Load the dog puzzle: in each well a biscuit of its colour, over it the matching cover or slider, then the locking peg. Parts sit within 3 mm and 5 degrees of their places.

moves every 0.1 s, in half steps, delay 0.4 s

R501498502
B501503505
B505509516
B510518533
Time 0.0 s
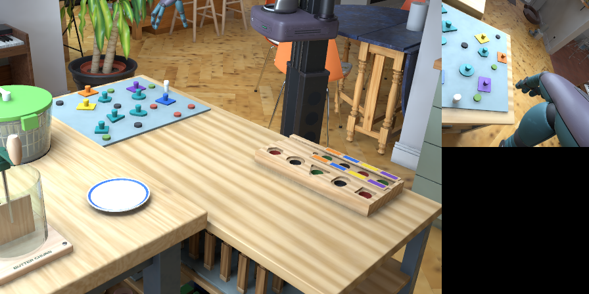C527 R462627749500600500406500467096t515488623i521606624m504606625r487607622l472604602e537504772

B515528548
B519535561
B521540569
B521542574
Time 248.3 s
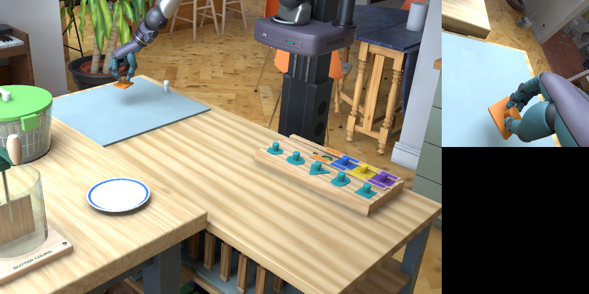C527 R428660688497600502401497487012t515533624i524559625m506561625r490542556l478542551e505537695

R628500428501470502500
R628498428501470502500
R628498428501470502500
R628500428501472502500
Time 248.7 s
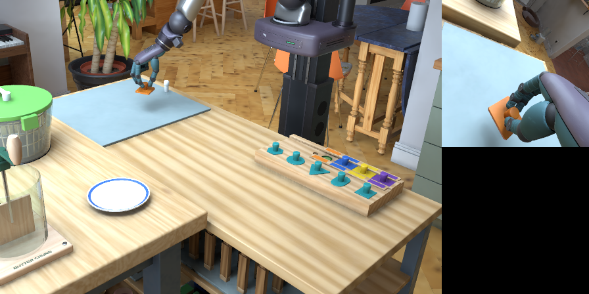C527 R448660676495600502404496471012t515533624i524559625m506561625r490543556l478542551e516532683

R628500428500472500500e584492451
R628500428500472500500
R626500429501470502500
R626500429499470502500
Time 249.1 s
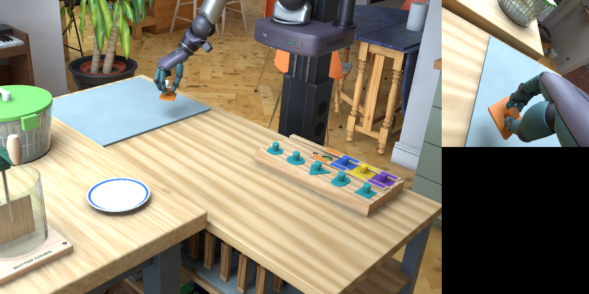C527 R469660664493600501411495455012t515533624i524559625m506561625r490543556l478542551e529529673

R626500429499470502500
R626498429499472502500
R626498431501472502500
R628498430501472502500
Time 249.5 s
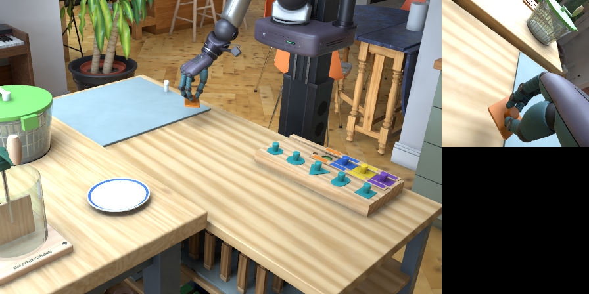C527 R490660652492600500419494442012t515533624i524559625m506561625r490543556l478542551e543528665

R628500430499470502500
R626500429498470501500e600504496
R626500429498470501500e599504500
R626498429498470501500e599504507
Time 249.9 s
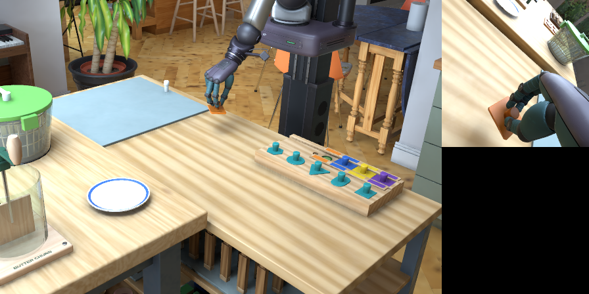C527 R510660640491600499430493429012t515533624i524559625m506561625r490543556l478542551e558527661

R626498429499472502500e594506510
R626498431499472502500e590508513
R626500431499472502500
R626500431498470501500
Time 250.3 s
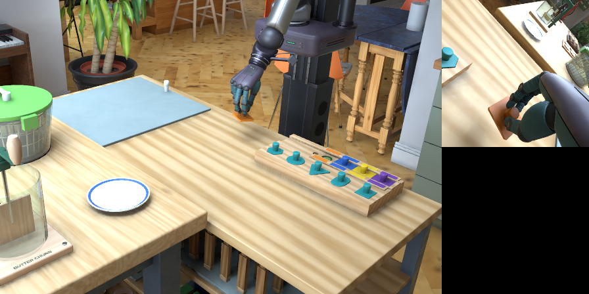C527 R531660628490599497442492419012t515533624i524559625m506561625r490543556l478542551e575528660

R626502429496470501500
R621508432496472501500
R610522439499474502500
R585536454499480502500
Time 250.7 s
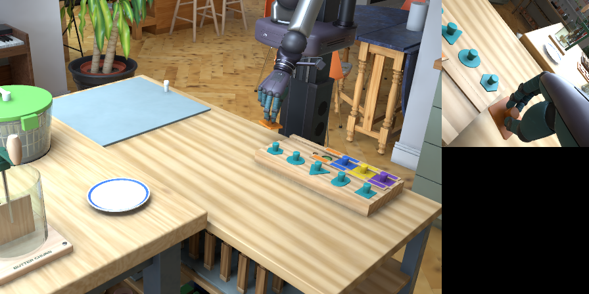C527 R551660616490599495456491411012t515533624i524559625m506561625r490543556l478542551e590529662

R554546471
R525540487
R510526497499498498500
R502510501
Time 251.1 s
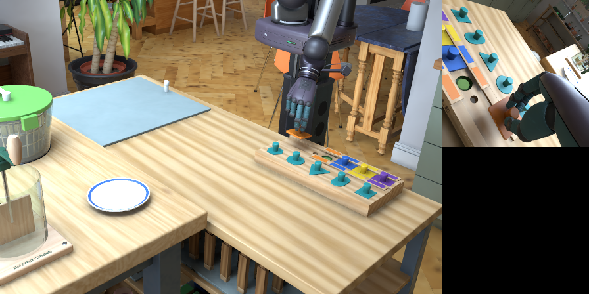C527 R571662604490599492471489405012t515533624i524559625m506561625r490543556l478542551e601532663

hold
hold
hold
hold
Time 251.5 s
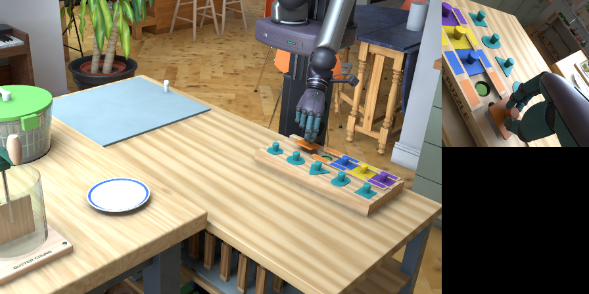C527 R576668601490599491475489404012t515533624i524559625m506561625r490543556l478542551e606538660

hold
R495498505
hold
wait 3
R499502502498498501500
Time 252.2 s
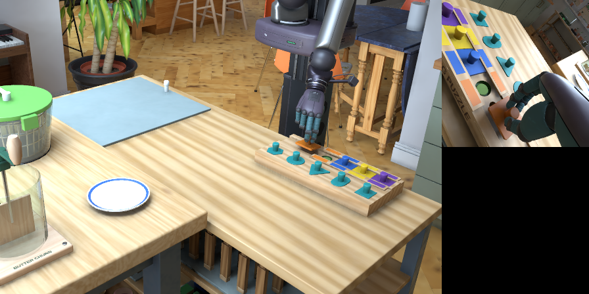C527 R576668601490599491475489404012t515533624i524559625m506561625r490543556l478542551e605539660

R499506504496498501500
R499508504
R502510506i500495499m499494498
R503508505
R506506507
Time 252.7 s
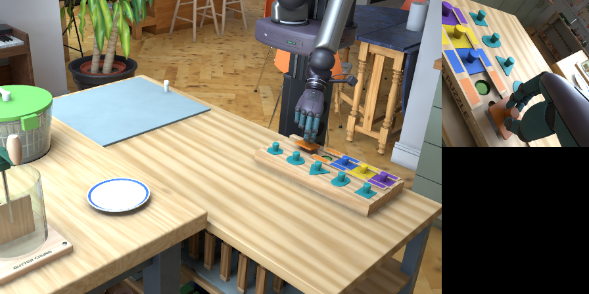C527 R575668602490599491475489404012t515533624i524559625m506561625r490543556l478542551e605538659

R504506507503500497500
R501506504507500494500t501507498i499496499m500496498
R496508499511500489500
R495508495514500484500
